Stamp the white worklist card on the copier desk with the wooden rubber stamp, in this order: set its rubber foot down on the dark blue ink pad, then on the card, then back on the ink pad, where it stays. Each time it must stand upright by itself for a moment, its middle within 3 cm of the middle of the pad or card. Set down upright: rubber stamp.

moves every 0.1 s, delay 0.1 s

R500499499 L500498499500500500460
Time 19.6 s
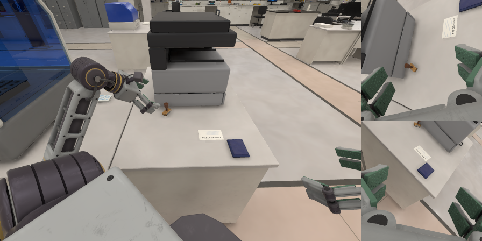C539 R583583302470558575584478550112e623612183 L471582384552563557542539418112e402623300

L500500502500499500500
L500504506499496499500
L501508513497493498500
L502512521496491497500
L502516527496488496500
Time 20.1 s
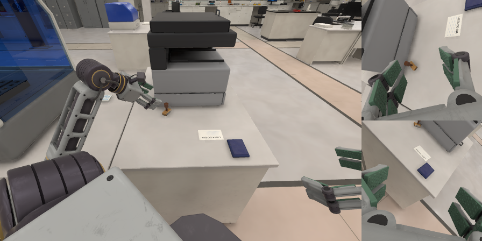C539 R583583302470559575584478550112e623612183 L471585388549564559549536421072e402622300

L502520532495485495500
L502522534494484495500
R500498498 L502522534494484495500
L502522534494483494500
L502523534494483495500
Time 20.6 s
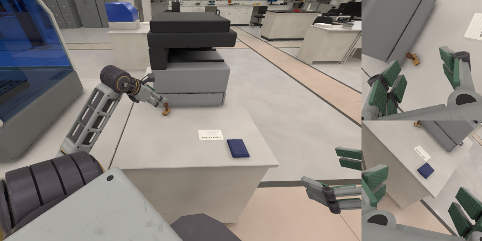C539 R583583302470559575584478550112e623612183 L472597406538567564572522434072e403621306

L503523534495484495500
L503523533495484495500
L503524533494483495500
L504525532494483495500e517501520
L504523530495485495500
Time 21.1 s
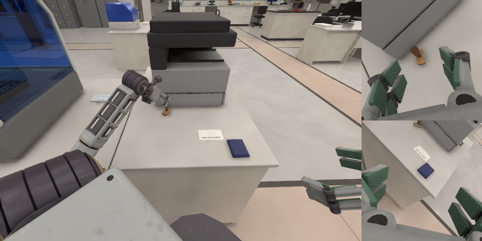C539 R583583302470559575584478550112e624612183 L474611425524572565590508458072e408619315

L504521525496487495500
L503516519497490497500
L502512513498494498500
L501506507
hold
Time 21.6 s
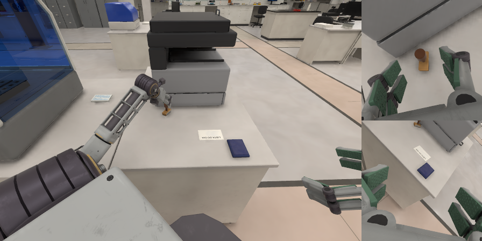C539 R583583302470559575584478550112e623612183 L475622437517575564597500475072e415619323

L501499499
hold
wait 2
L500497498
L500496497
L500496497
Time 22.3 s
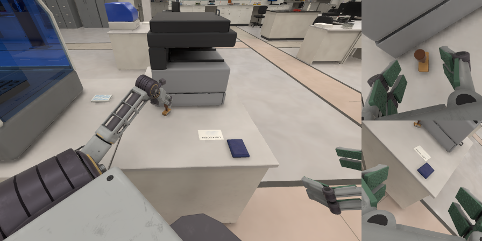C539 R583583302470559575584478550112e623612183 L475622437517575564597500474072e415619323

hold
hold
L500503505
L501509511
L503518518
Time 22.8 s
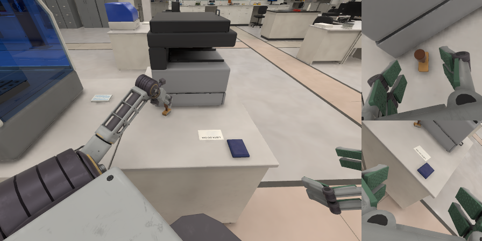C539 R583583302470558575584478550112e623612183 L475622438517575564597500474072e415619323

L504523522
L504523522
L504519518
L503513513
R500499498 L502509508
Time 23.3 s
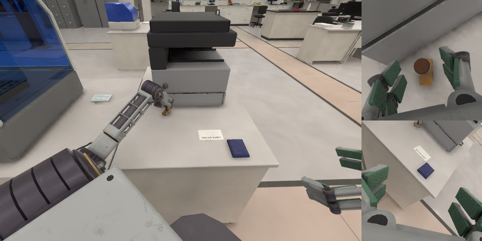C539 R583583302470559575584478550112e623612183 L478634449517575564597500474072e420619327

L501503504
hold
hold
L500498498
L500498498
L501496497
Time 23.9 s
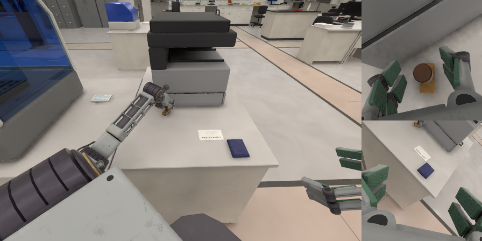C539 R583583302470559575584478550112e623612183 L478637451517575564597500474072e421619329

L501495496500499500460
L501495496500499500460
L500497497500500500460
L500498499501500500460
L500498499501500500460
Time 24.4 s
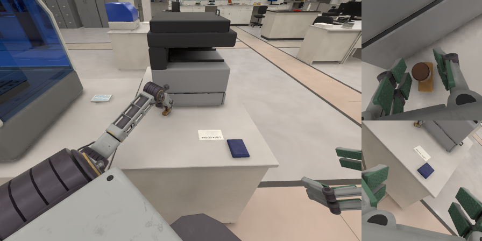C539 R583583302470559575584478550112e623612183 L478636450516575564597500475042e421619328

L500498499500500500474
hold
hold
hold
L503492496
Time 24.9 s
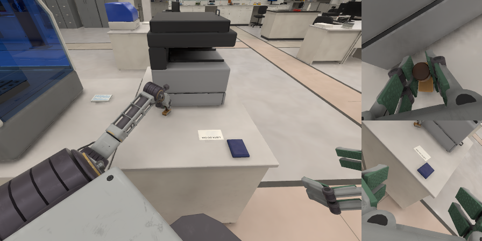C539 R583583302470559575584478550112e623612183 L478636450516575564597500475025e421619328

L507485493e504501502
L515481487
L524481479500501500500e498495504
L533483472500506500500e492490505
L539485467500511500500e495493503
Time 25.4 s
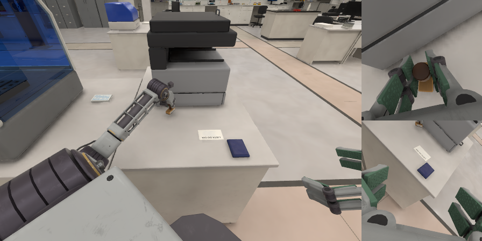C539 R583583302470559575584479550112e623612183 L487629444517574564596500474025e421618329

L542489464500513500500
L543491464499513500500
L544492464499513500500
L544493464500513499500
L543495463500513499500e512507501
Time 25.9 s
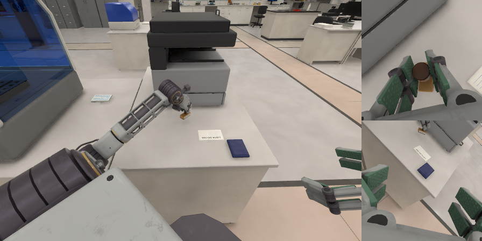C539 R583583302470559575584479550112e623612183 L510625426531575559588501452025e421617330

L543495463500513499500
L543496464500513500500
L543497464500513500500
L543498464500512500500
L543498464500512499500e522507503
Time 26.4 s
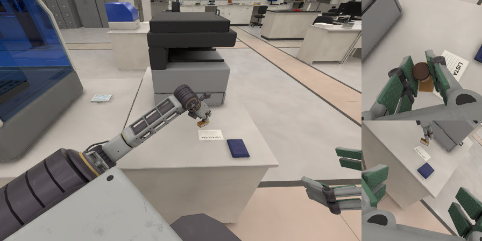C539 R583583302470559575584478550112e623612183 L534623407544575550574501433025e427620331

L543499464500513499500e524508502
L543500463499513500500e525507503
L542500464500513500500e526506503
L541501466500512499500
L536503469500510499500
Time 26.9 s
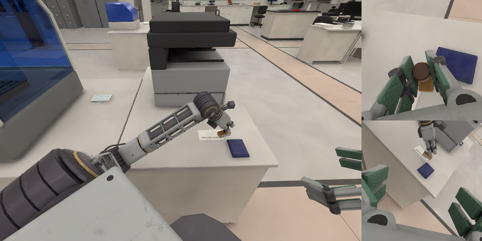C539 R583583302470559575584478550112e623612183 L557624388554575538557501418025e439623333

L530504473500508499500
L522505481
L513505488
L506503494
L501500498
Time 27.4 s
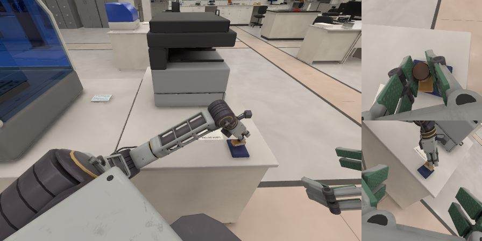C539 R582583302470558575584479550112e623612183 L570627378558574533549500413025e448625333

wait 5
L499499500
hold
hold
hold
L499503499
L499507499
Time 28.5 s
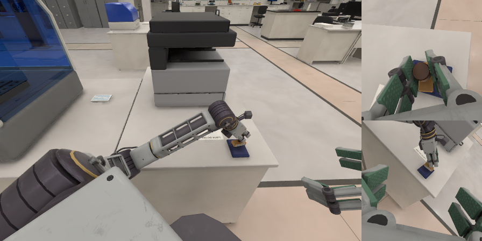C539 R583583302470558575584479550112e623612183 L570628378558574533549500413025e448626332

L499509499
L499507499
L499506499
L500504499
hold
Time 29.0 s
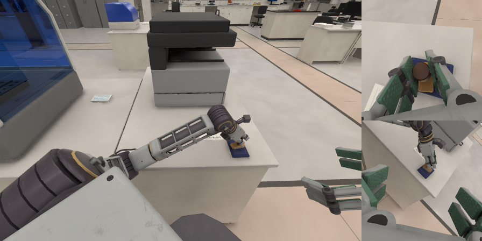C539 R582583302470558575584478550112e623612183 L570632378558574533549500413025e447627331

L500502499500500500540
L500502499500500500540
L500501500500500500540
L499498500500500500534
L499498499
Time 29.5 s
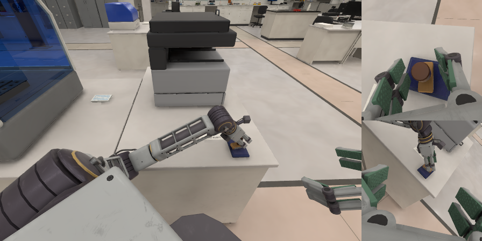C539 R583583302470558575584479550112e623612183 L570633378558574533549500413067e447627331

hold
hold
hold
L499496500
L499495500
L499495499
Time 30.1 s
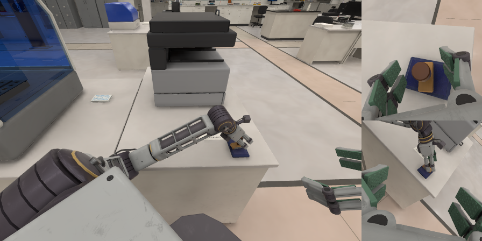C539 R583583302470558575584479550112e623612183 L570633378558574533549500413073e447627331

hold
hold
L500499500500500500460
L500499500500500500460
L499498499500500500460
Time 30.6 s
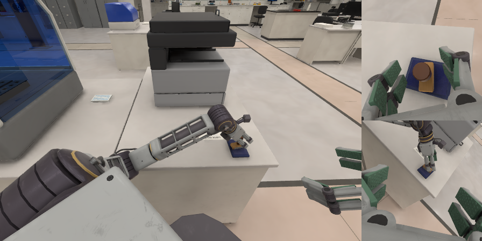C539 R583583302470558575584479550112e623612183 L570632378558575533549500413067e447626331

L499498499500500500460
L499498499500500500460
hold
hold
hold
L499492500
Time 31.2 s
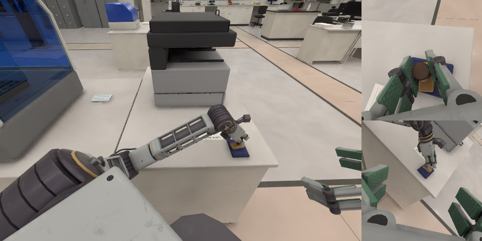C539 R583583302470558575584479550112e623612183 L570632378558575533549500413025e447626331

L496484502
L489477508500498500500e501496505
L481475515500495500500
L471480524500492500500
L463486530500491500500
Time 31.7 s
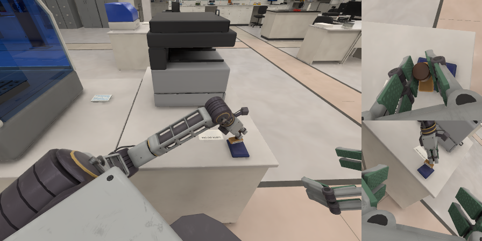C539 R582583302470558575584479550112e623612183 L565624381557575535552500415025e446624333

L460496533500491500500
L461503533500490500500e479497496
L467512528500491500500e483501492
L474516521501493501500
L484517512501495501500
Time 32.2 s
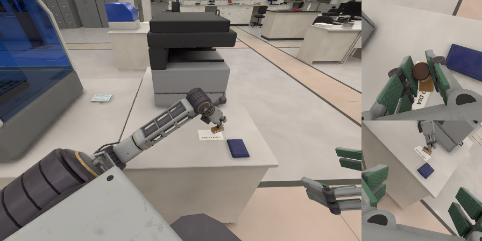C539 R583583302470558575584478550112e623612183 L546624398551575543566499424025e434622332

L492514505500497500500
L497508501
hold
hold
hold
hold
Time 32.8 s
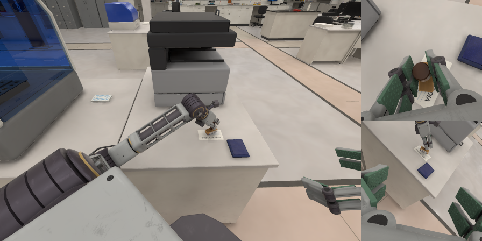C539 R583583302470558575584479550112e623612183 L541630402548575546569500428025e431623330

hold
hold
L501498498
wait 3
L499502499
L499507499
L500509499
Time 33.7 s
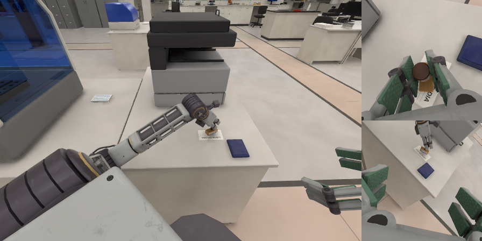C539 R583583302470558575584479550112e623612183 L542631401548575546569500428025e431623330

L500508499
L499505499
L499503499
hold
L500499499500500500540
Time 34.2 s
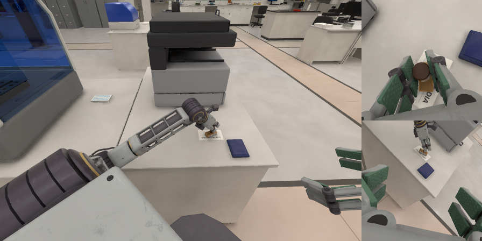C539 R583583302470558575584479550112e623612183 L541635401548575546569500428025e430624328

L500499499500500500540
L500499499500500500540
L500499499500500500528
hold
hold
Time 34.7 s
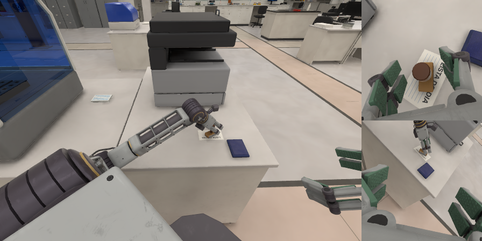C539 R583583302470558575584479550112e623612183 L542636401548575546569500428072e430624328

hold
hold
L499497499
L499497500
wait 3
L500498499500500500460
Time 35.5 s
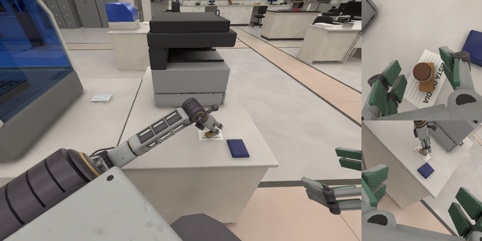C539 R583583302470558575584478550112e623612183 L542635402548575546569500428072e430624328

L500498499500500500460
L500498499500500500460
L499498499501500500460
L499498499501500500460
L499499499500500500474
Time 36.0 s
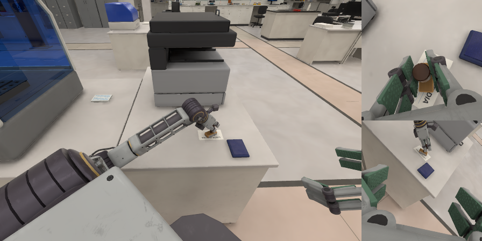C539 R583583302470558575584479550112e623612183 L541635402548574546569500428026e430624329

L500499499
hold
hold
hold
L501492498
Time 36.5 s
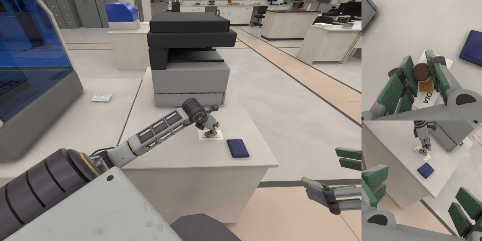C539 R583583302470558575584478550112e623612183 L541635402548575546569500428025e430624329

L503485496
L509477492500502500500
L516475485500505500500
L526476477500508500500
L534482471500509500500e527503507
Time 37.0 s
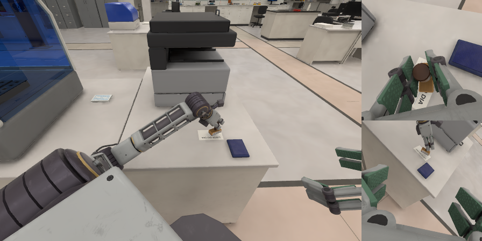C539 R583583302470559575584478550112e623612183 L547626397550575543566500424025e433622332

L538489468500509500500e530506504
L539495467500510499500
L534501470500509499500
L527505476500507500500
L518508483500505500500
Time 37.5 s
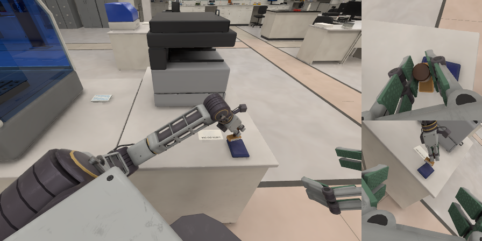C539 R582583302470558575584479550112e623612183 L566624381557575534552500415025e446624334

L510508490
L504505495
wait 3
L499498500
hold
L498498501
hold
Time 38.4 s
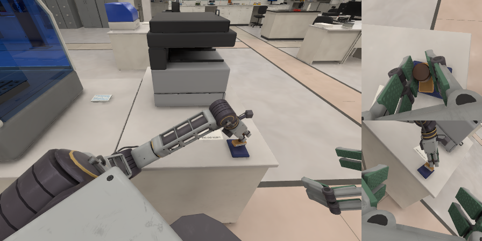C539 R583583302470558575584479550112e623612183 L571627378558575533549500413025e449625333

hold
hold
L500503499
L500508499
L499509499
L499508499
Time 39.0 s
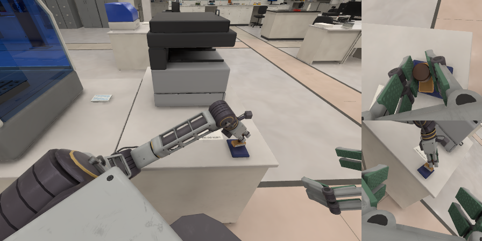C539 R583583302470558575584479550112e623612183 L571629378558575533549500413025e448626333

L499507499
L499505499
hold
hold
hold
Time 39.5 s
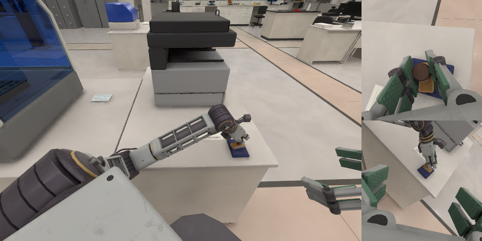C539 R583583302470558575584478550112e623612183 L571632378558575533549500413025e447626332

L499501500500500500535
hold
L500500500
hold
hold
